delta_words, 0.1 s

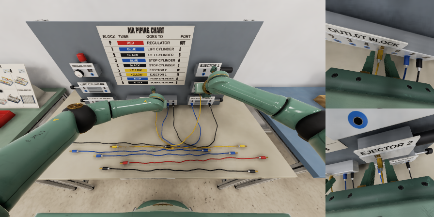R 216 398 504, -1 74 68, 100 0 1, 25. L -38 508 503, -2 74 67, 100 2 2, 25. Base. Head 0 47. Camera 1385, 0 73 68, 100 0 0

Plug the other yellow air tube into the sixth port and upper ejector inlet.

R right 2 up 21 near 24 cw 4 L left 2 up 20 near 24 ccw 3 B500500500
